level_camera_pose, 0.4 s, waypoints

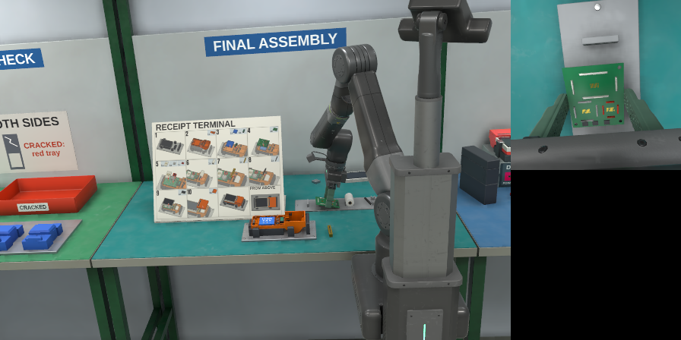R 196 813 1783, -21 98 1, 7 0 100, 67. Base. Camera 840, -3 36 93, 100 7 0
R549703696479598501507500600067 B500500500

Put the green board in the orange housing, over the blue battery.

R544692688482598501507500600063
